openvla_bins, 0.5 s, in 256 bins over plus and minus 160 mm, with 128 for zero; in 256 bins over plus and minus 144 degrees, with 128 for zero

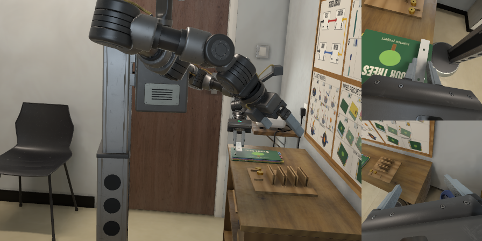R 266 17 1082, 64 62 45, 47 14 -87, 110. L 268 106 1904, -10 84 -53, -99 -7 8, 25. Base. Camera 544, 5 -98 -21

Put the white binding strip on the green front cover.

128 128 128 128 128 128 255 120 131 126 128 128 128 23 128 128 128
